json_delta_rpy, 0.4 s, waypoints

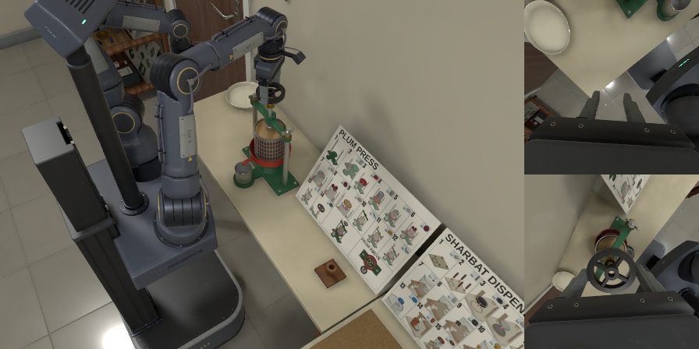R 451 -17 359, 0 -1 -100, -81 -59 0, 86. L 305 276 252, 0 0 -100, -71 -70 0, 43. Base. Camera -111 -887 1236, 33 54 -78, 85 -53 -1

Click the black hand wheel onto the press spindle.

{"right": {"position": {"x": 1.1, "y": 1.7, "z": -4.0}, "rotation": {"roll": 0.2, "pitch": -0.1, "yaw": -0.2}, "grip": 0.69}, "left": {"position": {"x": 0.1, "y": -0.4, "z": 0.0}, "rotation": {"roll": -0.1, "pitch": 0.3, "yaw": 0.0}}, "base": {"forward": 0.1, "left": -0.3, "turn_left": 0.0}}
